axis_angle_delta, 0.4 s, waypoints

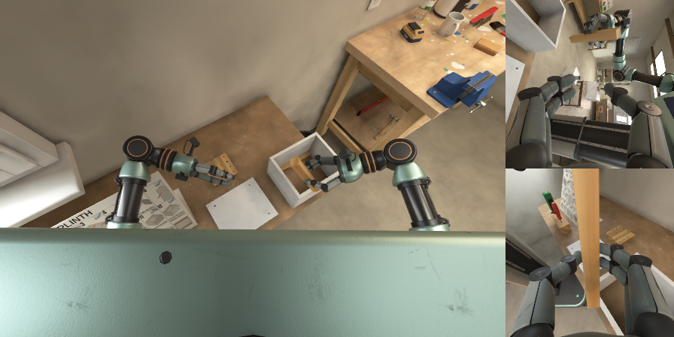R 363 -168 306, -6 87 -48, 100 3 -7, 17, tips 0 -16 144, 12 18 146, -12 18 146. L 337 72 353, -19 -94 -27, -25 -21 94, 42, tips 0 30 145, 12 -29 146, -12 -29 147. Base. Camera 113 0 894, 42 0 -91, 1 -100 0

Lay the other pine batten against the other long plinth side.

right position: 2.1 -1.3 -1.9; rotation: -0.45 0.73 -0.51 28.8; gripper: 0.2; thumb: 0.0 3.2 -1.8; index: 0.0 -2.9 -1.4; middle: 0.0 -2.9 -1.4
left position: 0.0 0.0 0.0; gripper: 4.2; thumb: 0.0 0.0 0.0; index: 0.0 0.0 0.0; middle: 0.0 0.0 0.0
base: 0.0 0.0 0.0
